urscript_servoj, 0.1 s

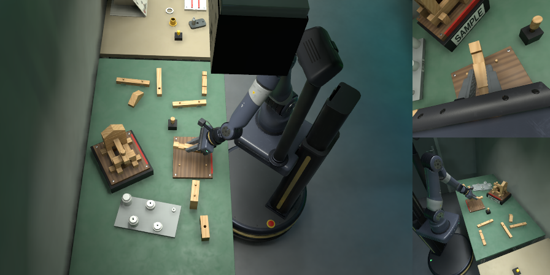R joints -78 25 118 -85 30 -55, 259 379 94, 60 36 -72, 48 -88 -5, 22. Torso joints 505. Base. Camera -203 1100 1620, 24 -45 -86, -81 -58 8
servoj([-1.3533, 0.4396, 2.0628, -1.4917, 0.5313, -0.9525])
rq_move(205)
set_torso([0.505])
set_base([0.000, 0.000, 0.0000])

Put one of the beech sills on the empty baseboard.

servoj([-1.4303, 0.5011, 2.0406, -1.5186, 0.5112, -0.9565])
rq_move(233)
